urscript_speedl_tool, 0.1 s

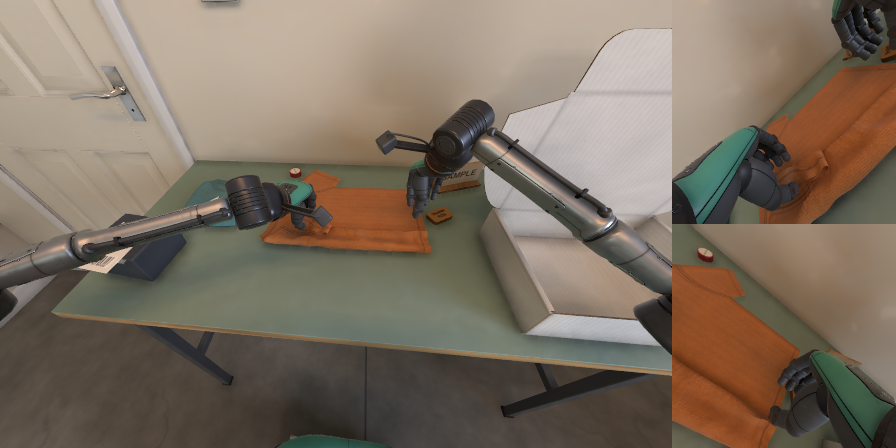R 167 356 405, -1 99 -14, 10 14 98, 30, tips 15 24 124, 21 69 125, 4 69 125, -13 70 122, -28 72 109. L -79 381 403, 3 97 25, -28 25 -93, 30, tips 15 -24 125, 21 -69 125, 4 -70 125, -13 -70 122, -28 -72 109. Base. Head 7 33. Camera 425, -2 71 71, 100 2 0

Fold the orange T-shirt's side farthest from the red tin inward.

speedl(in_tool([0.000, 0.000, 0.000, 0.00, 0.00, 0.00]), a=5) # right
rq_move(176) # right
set_thumb([0.000, 0.000, 0.000]) # right
set_index([0.000, 0.000, 0.000]) # right
set_middle([0.000, 0.000, 0.000]) # right
set_ring([0.000, 0.000, 0.000]) # right
set_little([0.000, 0.000, 0.000]) # right
speedl(in_tool([0.000, 0.003, 0.041, 0.00, 0.00, 0.00]), a=5) # left
rq_move(175) # left
set_thumb([0.000, 0.000, 0.000]) # left
set_index([0.000, 0.000, 0.000]) # left
set_middle([0.000, 0.000, 0.000]) # left
set_ring([0.000, 0.000, 0.000]) # left
set_little([0.000, 0.000, 0.000]) # left
set_base([0.000, 0.000, 0.00])
set_head([0.00, 0.00])
